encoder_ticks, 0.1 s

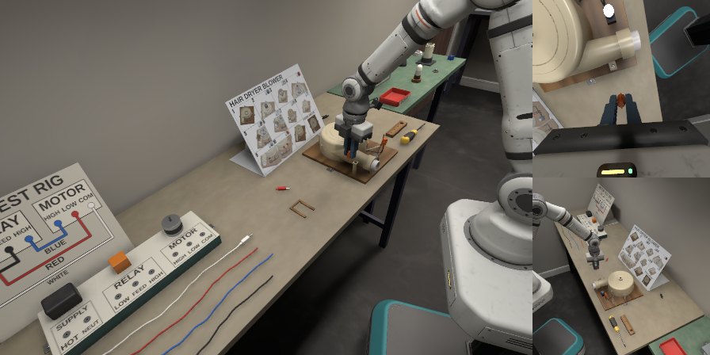R joints 31 23 119 0 39 -85, 445 -231 129, 0 0 -100, -80 59 1, 14. Torso joints 555. Base. Camera 395 580 701, 31 -70 -64, -94 -33 -8
2402,2309,3397,2049,2489,1084,14,555,0,0,2048

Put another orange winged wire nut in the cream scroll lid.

2476,2319,3375,2045,2502,1072,0,555,0,0,2048
